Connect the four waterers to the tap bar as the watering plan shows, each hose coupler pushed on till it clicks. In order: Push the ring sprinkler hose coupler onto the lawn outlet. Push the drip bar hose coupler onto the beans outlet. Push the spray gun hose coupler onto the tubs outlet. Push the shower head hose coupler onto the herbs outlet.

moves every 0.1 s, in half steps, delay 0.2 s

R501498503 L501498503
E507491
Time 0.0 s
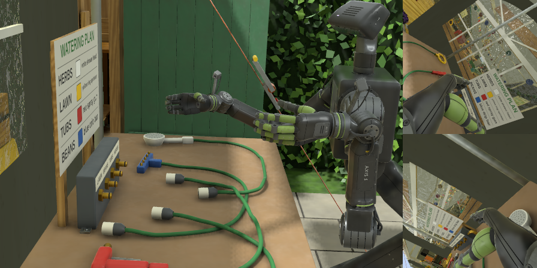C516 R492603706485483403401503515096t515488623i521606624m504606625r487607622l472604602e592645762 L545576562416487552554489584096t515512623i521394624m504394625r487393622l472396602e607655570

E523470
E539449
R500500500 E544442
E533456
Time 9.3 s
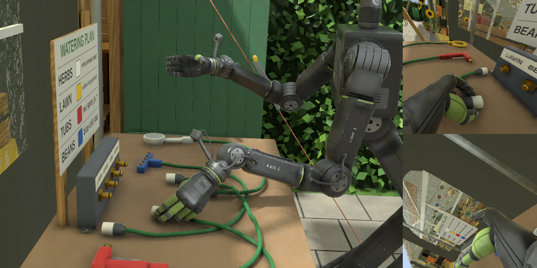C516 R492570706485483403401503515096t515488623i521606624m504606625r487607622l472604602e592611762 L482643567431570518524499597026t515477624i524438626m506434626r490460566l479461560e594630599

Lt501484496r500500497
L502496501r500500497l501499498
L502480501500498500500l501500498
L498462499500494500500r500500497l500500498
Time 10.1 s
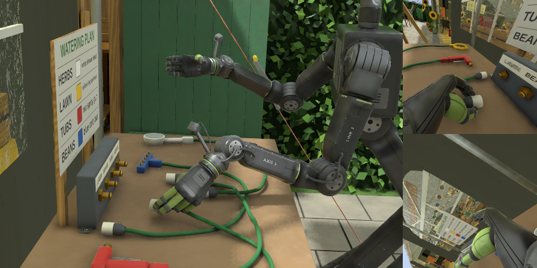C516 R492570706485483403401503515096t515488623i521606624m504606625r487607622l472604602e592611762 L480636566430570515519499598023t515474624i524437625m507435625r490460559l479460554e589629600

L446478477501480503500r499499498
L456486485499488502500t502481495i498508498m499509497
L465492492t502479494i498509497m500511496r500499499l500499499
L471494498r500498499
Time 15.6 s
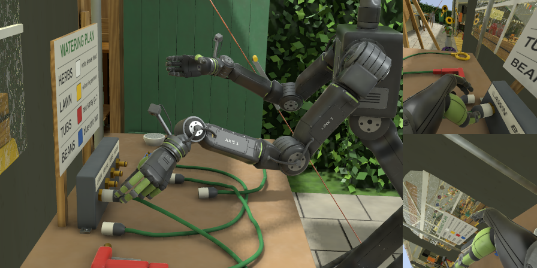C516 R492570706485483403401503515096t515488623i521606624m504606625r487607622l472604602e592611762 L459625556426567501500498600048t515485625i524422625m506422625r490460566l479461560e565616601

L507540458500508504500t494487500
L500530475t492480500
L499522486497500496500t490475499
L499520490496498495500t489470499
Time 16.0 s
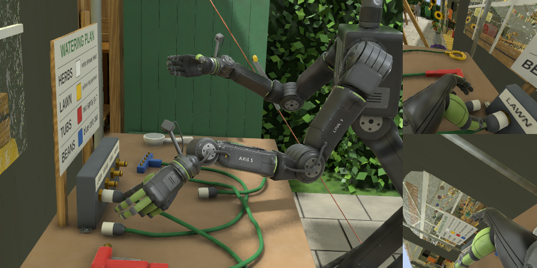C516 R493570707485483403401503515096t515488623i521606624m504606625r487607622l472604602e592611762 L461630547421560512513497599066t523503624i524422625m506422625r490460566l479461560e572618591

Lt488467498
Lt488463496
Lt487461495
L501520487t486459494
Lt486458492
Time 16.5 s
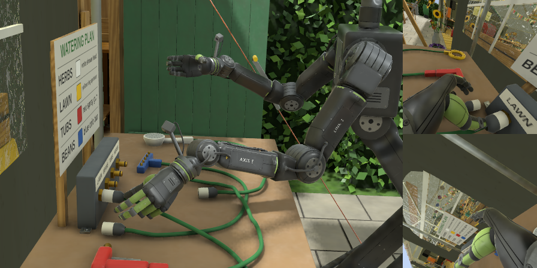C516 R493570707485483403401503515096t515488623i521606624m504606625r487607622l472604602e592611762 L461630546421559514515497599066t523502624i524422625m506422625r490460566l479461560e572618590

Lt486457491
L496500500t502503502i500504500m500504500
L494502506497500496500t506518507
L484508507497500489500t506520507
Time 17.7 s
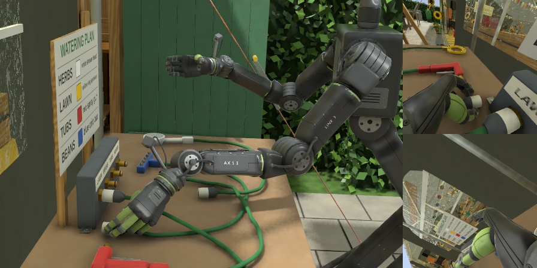C516 R492570706485483403401503515096t515488623i521606624m504606625r487607622l472604602e592611762 L455642545428569510512499599034t515477625i524428625m506428625r490460566l479461560e565613591

L499502502t500498500m500502500
Lt500495498i500502499m500503499
L498502503t501486496i499506498m500506498r500499498l500499498
Lt502479494i499509498m499510497r500500497l501500497
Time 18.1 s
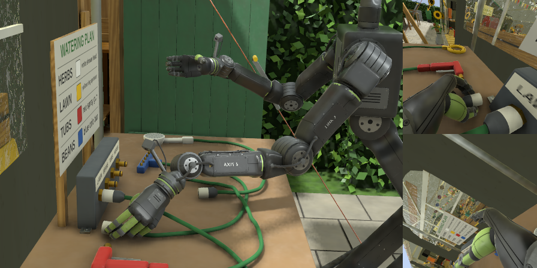C516 R492570706485483403401503515096t515488623i521606624m504606625r487607622l472604602e592611762 L455643545428568510512499599025t515473625i524433626m506433625r490460566l479461560e565612591

L499500502t502478494i498510498m499510497r500500497l501500497
Lr500500497l501500497
Lr500500497
Lt501479493i499511497m500510497r500500497l500500498
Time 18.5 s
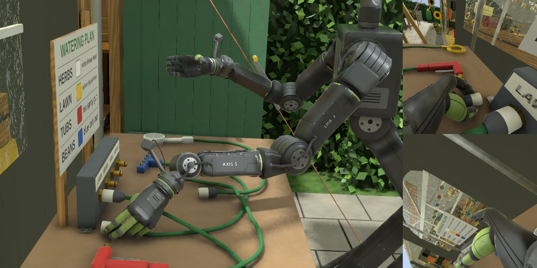C516 R492570706485483403401503515096t515488623i521606624m504606625r487607622l472604602e592611762 L454643545428568509512499599023t515471624i524433625m506434625r490460564l479461557e564612591

L503498504r500500497l500500498
L510484503
L518462501t501481494i499509497m500509497r500499497l500499498
L528436499500500500500t501485496i499508498m500508497l500499498
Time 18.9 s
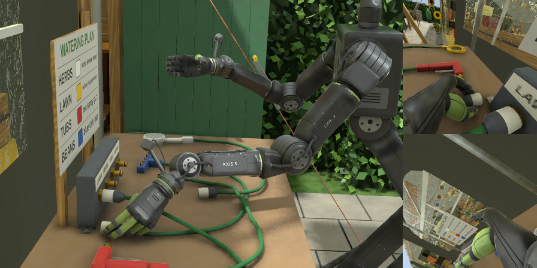C516 R492570706485483403401503515096t515488623i521606624m504606625r487607622l472604602e592611762 L454643545428569510512499599022t516471625i524433626m506433625r490460560l479460554e564612591

L534424501
L537422511t501484495r499499499l500499499
L536426527501500498500t502482494i499509497m499509496l500499499e512512502
L526448556499498497500t502480493i499510497m499510496e507514520
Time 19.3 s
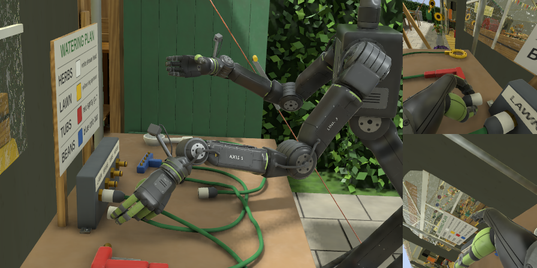C516 R492570706485483403401503515096t515488623i521606624m504606625r487607622l472604602e592611762 L459632545428569510512499599023t515471625i524433625m507433626r491459557l479459552e568615591

L519468586499496497500t502479493i499511497m499511496r500499499e504516543
L512484603499496497500e501516556
L510492602499498497500r500498499e501514556
L504502591499498497500e502508533
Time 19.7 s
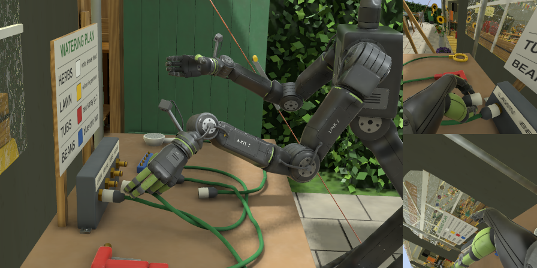C516 R492570706485483403401503515096t515488623i521606624m504606625r487607622l472604602e592611762 L465621553429570509511499599022t515470624i524433625m506433626r490459557l478458551e570619596

L497510579499498497500e501502507
L488524551e498498492
L480534528e493496496
L479532513t504485496i498508498m500510496e492494502
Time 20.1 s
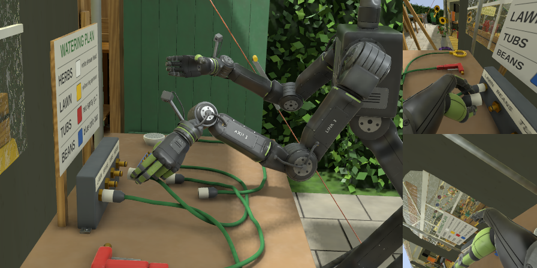C516 R492570706485483403401503515096t515488623i521606624m504606625r487607622l472604602e592611762 L467621576430571507509499600022t513470624i525434625m506432626r490457556l478458551e571621603

L483526506t505484495e491494504
L492516502t505482495i498510498m500511496
L499504502t503479493i498511497
hold
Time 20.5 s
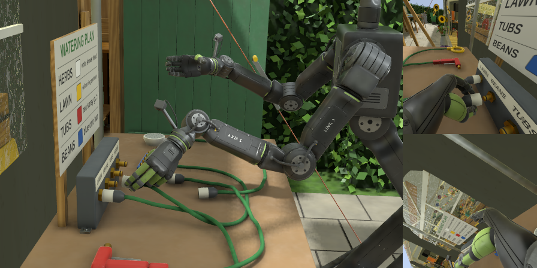C516 R492570706485483403401503515096t515488623i521606624m504606625r487607622l472604602e592611762 L462629580431572507509499600023t514470624i524433625m506433626r490457556l478458551e570620603

hold
L502498501500498500500
hold
hold
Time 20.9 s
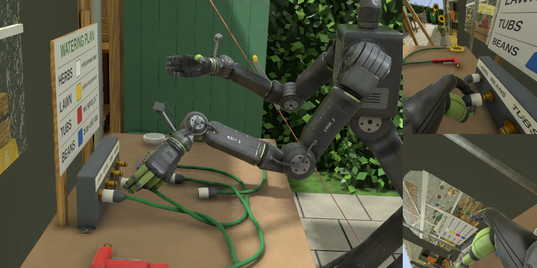C516 R492570706485483403401503515096t515488623i521606624m504606625r487607622l472604602e592611762 L462630580430572507509499600022t514470624i524433626m507433626r490457556l478458551e570620603

L502496501
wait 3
L498496503502492497500
L494496503501484494500e471480507
L493496505501484494500
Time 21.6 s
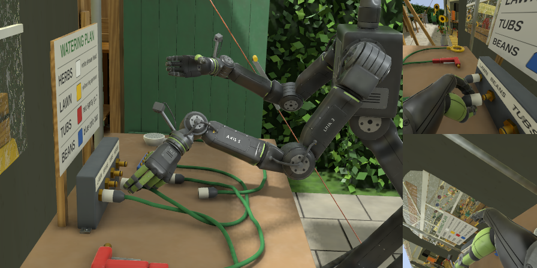C516 R492570706485483403401503515096t515488623i521606624m504606625r487607622l472604602e592611762 L461630580431572507508499600022t514470624i524433626m507433626r490457556l478458551e570620603

L495496502500488496500t503482495i499509498m499510496e477482496
L495496502t503484496i499508498m499509497
L492496498t503485496
L493498501
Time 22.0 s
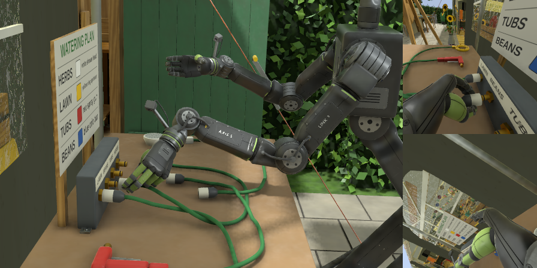C516 R492570706485483403401503515096t515488623i521606624m504606625r487607622l472604602e592611762 L460630581433575500498498600022t513470624i524433626m507432626r490457556l478458551e565616604

L493496501t503482494i499509497m500510496
Lt503480494i499510497m500511496
Lt504479493i499511497m500512495
hold
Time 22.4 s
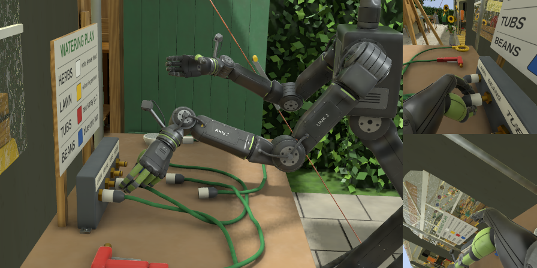C516 R492570706485483403401503515096t515488623i521606624m504606625r487607622l472604602e592611762 L458630581434575500498498600023t513470624i524433626m506432626r490457556l478458551e563615604

hold
hold
L494496503500492500500
L484496507499484502500t505471488i497515495m499516493
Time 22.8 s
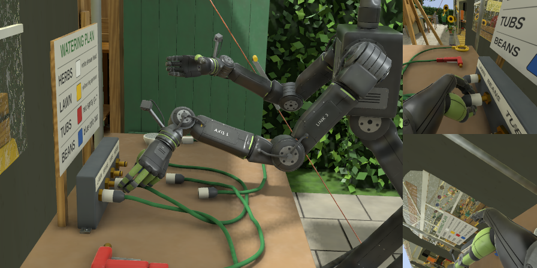C516 R492570706485483403401503515096t515488623i521606624m504606625r487607622l472604602e592611762 L457630581434575500498498600022t513470624i525434625m507432626r490457556l478458551e563615604

L479498509501482503500t506466485i497517494m499519492
L478496506501486503500e471470507
L477496503i497517494e475472495
L476496503t508467485e478474495
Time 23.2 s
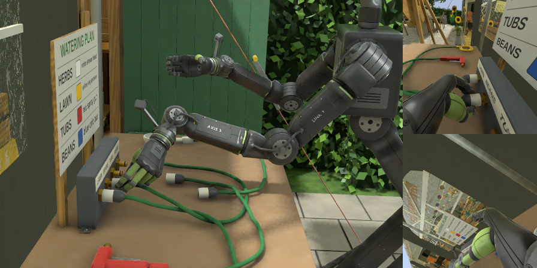C516 R492570706485483403401503515096t515488623i521606624m504606625r487607622l472604602e592611762 L454630582433574493487497599021t512469624i524434625m507432626r490457556l478458551e559611607

L471496502501500503500
L468496505
L475496504
L479498504
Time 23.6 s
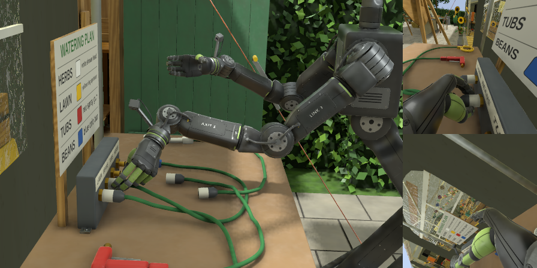C516 R493570706485483403401503515096t515488623i521606624m504606625r487607622l472604602e592611762 L452630581434575491484498599020t507468623i523435625m507432626r490457556l478458551e555607606

L489498503
L498498503
L501498503
L503498504
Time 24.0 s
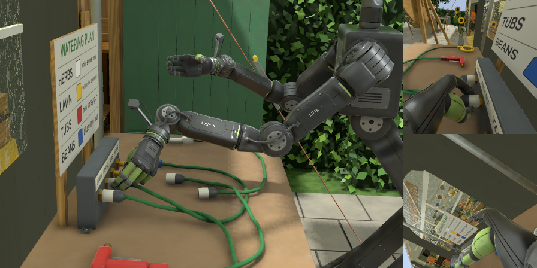C516 R493570706485483403401503515096t515488623i521606624m504606625r487607622l472604602e592611762 L452629581434575491484498599020t507468623i523435625m507432626r490457556l478458551e554606606

L502498505
hold
hold
hold
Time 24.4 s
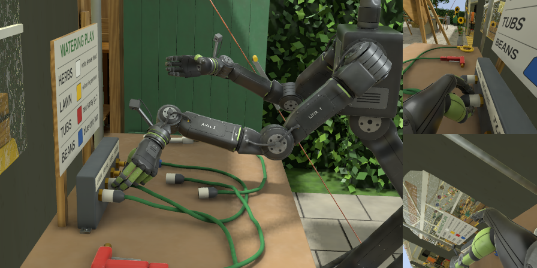C516 R492570706485483403401503515096t515488623i521606624m504606625r487607622l472604602e592611762 L452630581434574491485498599020t508468623i523435625m507432626r490457556l478458551e556608606

L500498504t510467486
L499498502t509477492i499511497m498514494r500501502l500501501
Lt508496499i500500499m499503498r500501504l501501503
L502498501t507510501i500492500m499495499r500504507l501502507
Lt507513501i500491500m500494499r500502508l500501505
L502496501t506513501i500492501m500495499r500501507
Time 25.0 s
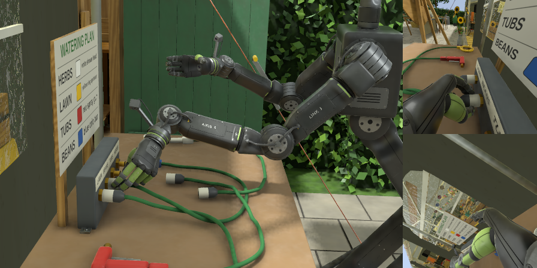C516 R492570706485483403401503515096t515488623i521606624m504606625r487607622l472604602e592611762 L452630581433574492485498599022t508469623i523434625m507431626r490458557l478459552e556608606

Lt502506501i500497501r500499506l500500502
L504492500t500505500i500496500m500496500
L516480500r500499503
L532466504r500500499l501500501
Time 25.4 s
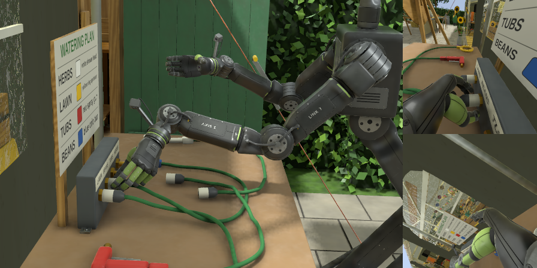C516 R492570706485483403401503515096t515488623i521606624m504606625r487607622l472604602e592611762 L452629582433574492485497599043t516482625i523425626m507424625r490460567l478461558e556608606

L550456521499502502500
L564456540498506503500
L569472561499508506500r500500499e547540494
L568490575499510506500e547536490
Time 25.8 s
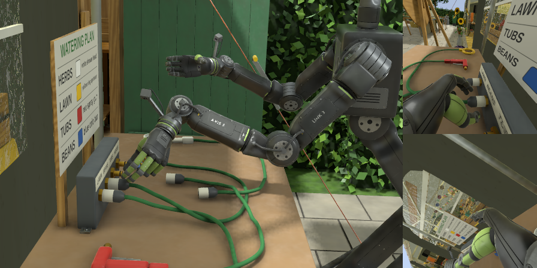C516 R492570706485483403401503515096t515488623i521606624m504606625r487607622l472604602e592611762 L460622585432573493487498599048t515485624i523422625m506422625r490460567l479461559e560612605

L568500584499512506500e549536502
L567500585501510507500e545530502
L566500583501510507500e539524496
L566502583499512506500e540524506
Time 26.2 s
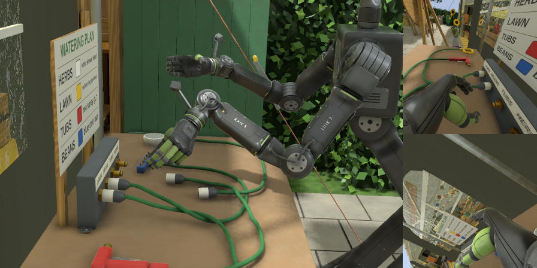C516 R492570706485483403401503515096t515488623i521606624m504606625r487607622l472604602e592611762 L476619601428570498494498600049t515485624i523422625m506422625r490460566l479461559e571621605

L567504585499512506500e542524519
L564510582499510506500e543522522
L549534568500510504500e543522517
L528558548500508504500e541518509
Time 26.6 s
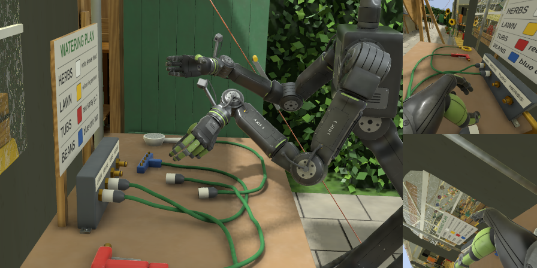C516 R492570706485483403401503515096t515488623i521606624m504606625r487607622l472604602e592611762 L490620619425566503502498600049t515485624i523422625m506422625r490460566l479461559e580627606

L511558525e529510502
L501544507
L497522501
hold
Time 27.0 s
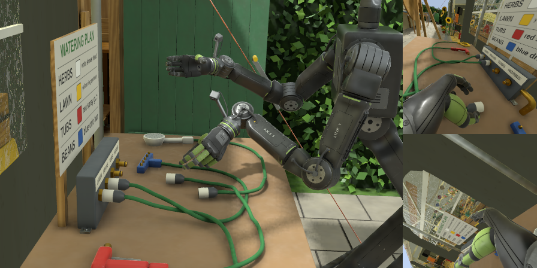C516 R492570706485483403401503515096t515488623i521606624m504606625r487607622l472604602e592611762 L495630628423564506506499600049t515485624i523422625m506422625r490460566l479461559e589630608

hold
hold
hold
L499498497
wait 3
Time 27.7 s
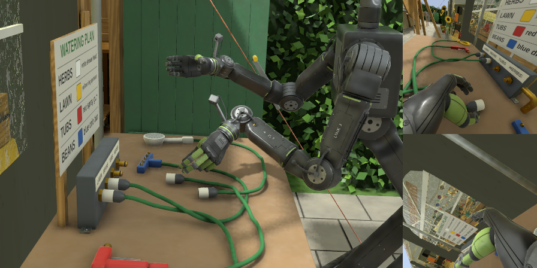C516 R492570706485483403401503515096t515488623i521606624m504606625r487607622l472604602e592611762 L495632628424564506506498600049t515485624i523422625m506422625r490460566l479461559e590631608

L492506498501500494500t500497500i500501500m500501500
L479516497500500488500t500491499i500504500m500504499r500500498l500500499
L476522498499500486500t500497500i500501500m500501500r500500499l500500501
L478524499500500488500t500491499i500505500m500505499r500500498l500500499
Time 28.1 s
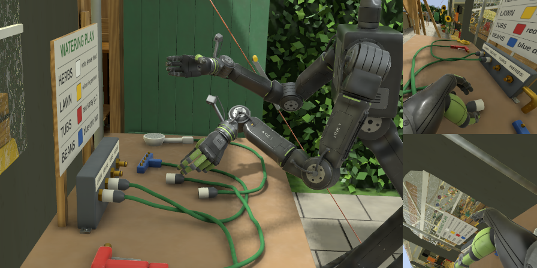C516 R492570706485483403401503515096t515488623i521606624m504606625r487607622l472604602e592611762 L493634628426566506506498600047t515484624i523422625m506422625r490460566l479461559e589630608

L487524499501500494500t500499500i500501500m500501500r500500501l500500501e484494500
L494524499t500492499i500505500m500504500r500500498l500500498e490496490
L499522497500500500500t500499501i500504500m500503501r500500501l500500501e494496485
L499518497t500499501m500504501e493496487
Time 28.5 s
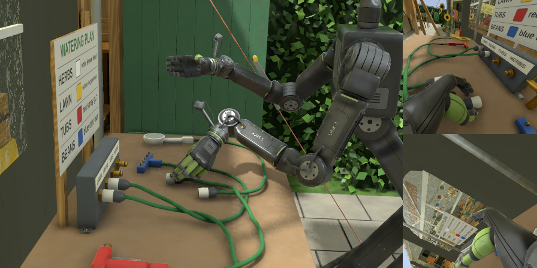C516 R492570706485483403401503515096t515488623i521606624m504606625r487607622l472604602e592611762 L489640628430572506506498600036t515477624i523426625m506426624r490460565l479461559e585629610

L498510499t499499501i500504500m500504500e491494488
L498502499t500497500i500504500m500505500e490494490
L498502499t500496500i500504500m500505500e492496493
Lt500500499i500499500m500505500
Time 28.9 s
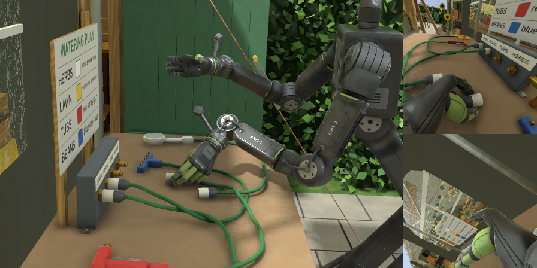C516 R492570706485483403401503515096t515488623i521606624m504606625r487607622l472604602e592611762 L488643628430571506506498600029t515474625i523431625m507430625r490460566l479461560e583628607

L500502500t500498500i500501500m500501500
L498502499t501490498i500505499m499504499r500500499l500500499
Lt501482495i499509498m499507497r500500497l501500497
Lt502479494i499510498m499509497
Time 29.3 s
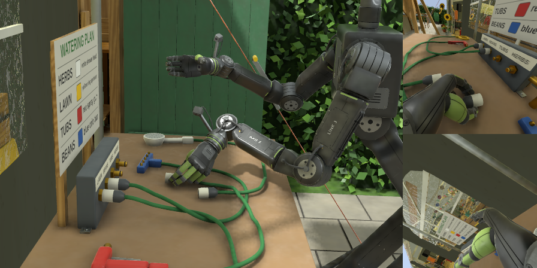C516 R492570706485483403401503515096t515488623i521606624m504606625r487607622l472604602e592611762 L488643628430572506506498600027t515474624i524432625m507433625r490460566l479461560e582627606

Lt502479494r500500497
Lr500500497l501500498
Li499510497m499509497l500500498
Lr500500497l500500498
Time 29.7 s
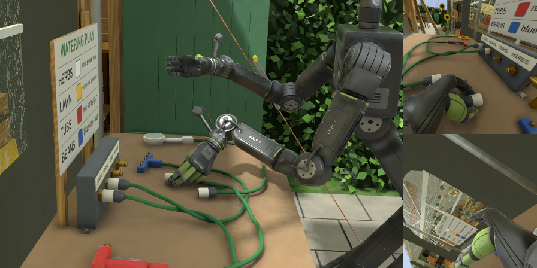C516 R492570706485483403401503515096t515488623i521606624m504606625r487607622l472604602e592611762 L488643628430572506506498600024t516472624i524434625m506434625r490460563l479460557e582627606

Lm500510497r500500497l500500498
hold
Lr500499497l500499498
hold
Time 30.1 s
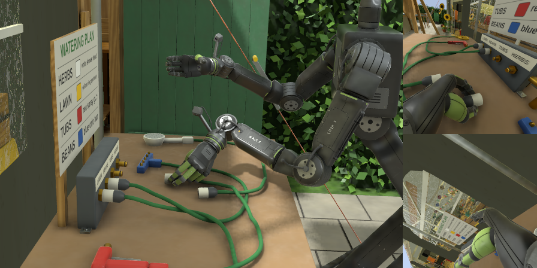C516 R492570706485483403401503515096t515488623i521606624m504606625r487607622l472604602e592611762 L488643628430571506506498600023t516472624i524434625m506434624r490460560l479460554e582627606

L502496501
L499478497t501479493r499499499l500499498
L494460490t501482495i498508498m499508498
L483452465t501485496i499507498m499507498r500499499
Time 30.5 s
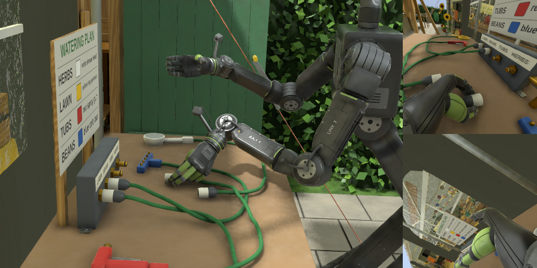C516 R492570706485483403401503515096t515488623i521606624m504606625r487607622l472604602e592611762 L488643628431572506507498600023t516472624i524434625m507434625r490459557l479459553e582627606

L469454441501498503500r500498499
L457466426e473480462
L453480419e475478459
L452484418t501484495e476478461
